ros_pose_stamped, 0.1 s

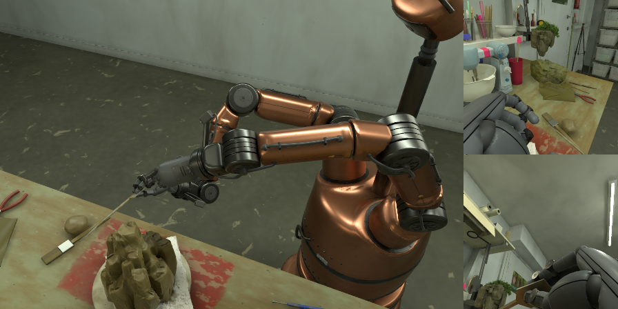R 678 -164 988, 94 33 -1, 16 -44 88, 0, tips 13 36 104, 18 46 105, 5 45 105, -8 36 47. L 623 -28 1178, 15 -75 -64, -98 -20 0, 26, tips 14 -13 90, 13 -66 91, 5 -37 62, -8 -34 55. Camera 709 615 1790, -27 -69 -67, -93 37 -1
right_pose: {position: {x: 0.6776, y: -0.1643, z: 0.9880}, orientation: {x: 0.541, y: 0.461, z: 0.656, w: 0.255}}
right_gripper: {position: 0.0000}
right_thumb: {thumb_x: 0.0127, thumb_y: 0.0356, thumb_z: 0.1038}
right_index: {index_x: 0.0185, index_y: 0.0457, index_z: 0.1052}
right_middle: {middle_x: 0.0053, middle_y: 0.0451, middle_z: 0.1051}
right_ring: {ring_x: -0.0083, ring_y: 0.0359, ring_z: 0.0467}
left_pose: {position: {x: 0.6230, y: -0.0276, z: 1.1784}, orientation: {x: 0.703, y: -0.573, z: 0.325, w: 0.269}}
left_gripper: {position: 0.0257}
left_thumb: {thumb_x: 0.0136, thumb_y: -0.0130, thumb_z: 0.0902}
left_index: {index_x: 0.0132, index_y: -0.0660, index_z: 0.0911}
left_middle: {middle_x: 0.0052, middle_y: -0.0367, middle_z: 0.0624}
left_ring: {ring_x: -0.0083, ring_y: -0.0338, ring_z: 0.0554}

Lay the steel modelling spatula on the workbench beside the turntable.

right_pose: {position: {x: 0.6703, y: -0.1533, z: 0.9749}, orientation: {x: 0.502, y: 0.490, z: 0.638, w: 0.318}}
right_gripper: {position: 0.0006}
right_thumb: {thumb_x: 0.0177, thumb_y: 0.0640, thumb_z: 0.0878}
right_index: {index_x: 0.0157, index_y: 0.0273, index_z: 0.0954}
right_middle: {middle_x: 0.0041, middle_y: 0.0332, middle_z: 0.0983}
right_ring: {ring_x: -0.0082, ring_y: 0.0355, ring_z: 0.0470}
left_pose: {position: {x: 0.6229, y: -0.0278, z: 1.1785}, orientation: {x: 0.703, y: -0.573, z: 0.325, w: 0.269}}
left_gripper: {position: 0.0259}
left_thumb: {thumb_x: 0.0137, thumb_y: -0.0125, thumb_z: 0.0908}
left_index: {index_x: 0.0128, index_y: -0.0660, index_z: 0.0910}
left_middle: {middle_x: 0.0052, middle_y: -0.0361, middle_z: 0.0627}
left_ring: {ring_x: -0.0084, ring_y: -0.0338, ring_z: 0.0555}
